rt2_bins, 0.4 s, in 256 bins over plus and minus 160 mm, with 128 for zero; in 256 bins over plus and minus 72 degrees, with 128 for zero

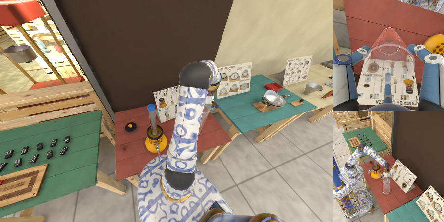R 280 -421 294, 1 0 -100, 59 81 1, 93, tips 0 -53 147, 50 26 147, -48 25 147. Base. Camera 4 103 873, 54 -40 -74, -60 -80 0

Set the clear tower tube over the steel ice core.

0 155 152 176 127 126 139 116 128 129 128 127 128 128 130 127 128 128 128 128
